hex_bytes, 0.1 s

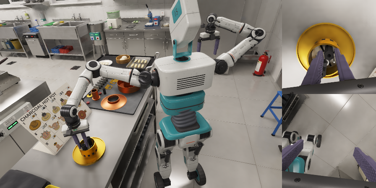R 466 530 1244, 0 100 0, 98 0 21, 128. L -398 768 631, 0 100 0, -96 0 -27, 29. Base. Camera 859, -5 57 82, 100 8 0

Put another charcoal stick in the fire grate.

8008008008008008000007C37ED76C8007FF80EB8E800800800
